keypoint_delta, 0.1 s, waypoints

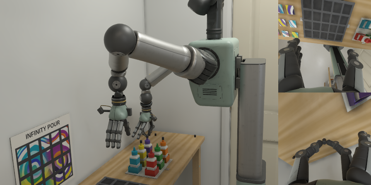R 24 656 1874, 0 100 0, -77 0 -63, 9, tips 0 -14 145, 23 91 138, 0 12 147, -23 95 136. L -95 450 1245, 0 100 0, 37 0 93, 126, tips 0 76 145, 23 -74 147, 0 -74 147, -23 -74 147. Base. Camera 1575, -1 20 98, 100 4 0

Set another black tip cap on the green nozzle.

R519440376494500493508500504t500503499i500500500m500495498r500500500 L500500500499500500499501500 B500500500
